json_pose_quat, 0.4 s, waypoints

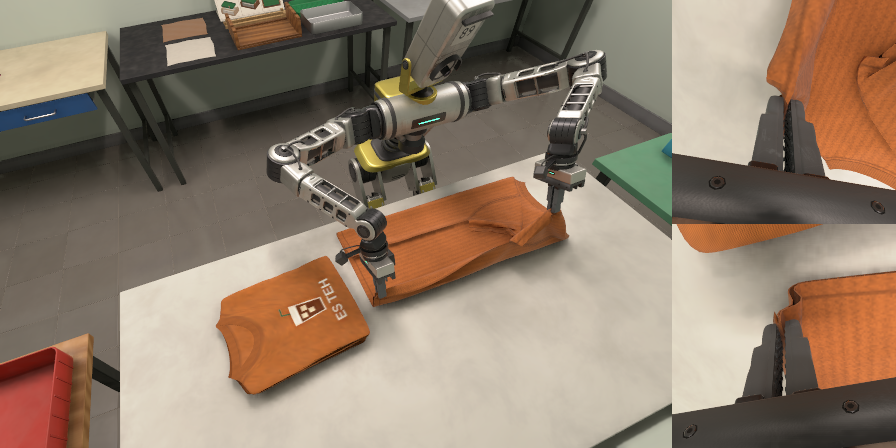R 515 -339 66, 37 1 -93, -93 -4 -37, 5. L 505 167 176, 37 1 -93, -93 -4 -37, 4. Base. Camera 912 -575 912, -60 19 -78, 35 94 -4
{"right": {"position": [0.515, -0.339, 0.066], "rotation": [0.136, -0.708, 0.681, -0.132], "gripper": 0.005}, "left": {"position": [0.505, 0.167, 0.176], "rotation": [0.136, -0.707, 0.681, -0.134], "gripper": 0.004}, "base": [0.000, 0.000, 0.000]}

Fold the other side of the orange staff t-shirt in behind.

{"right": {"position": [0.535, -0.355, 0.066], "rotation": [0.134, -0.697, 0.691, -0.135], "gripper": 0.004}, "left": {"position": [0.541, 0.152, 0.176], "rotation": [0.135, -0.697, 0.691, -0.136]}, "base": [-0.029, -0.001, 0.031]}
